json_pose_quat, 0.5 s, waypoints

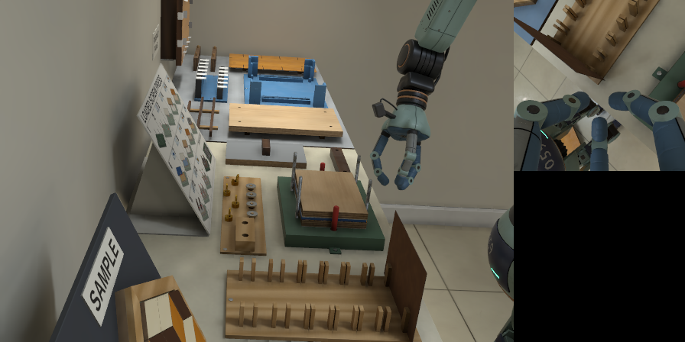R 310 -45 173, 11 55 -83, 23 -83 -51, 24, tips 0 -20 147, 17 10 146, -17 10 146. Base. Camera 473 1139 671, 9 -91 -40, -99 -12 7
{"arm": {"position": [0.310, -0.045, 0.173], "rotation": [0.278, -0.952, -0.096, -0.088], "gripper": 0.024, "thumb": [0.000, -0.020, 0.147], "index": [0.017, 0.010, 0.146], "middle": [-0.017, 0.010, 0.146]}, "base": [0.000, 0.000, 0.000]}

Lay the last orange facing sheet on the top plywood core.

{"arm": {"position": [0.304, 0.046, 0.180], "rotation": [0.129, -0.869, -0.478, -0.009], "middle": [-0.017, 0.010, 0.147]}}
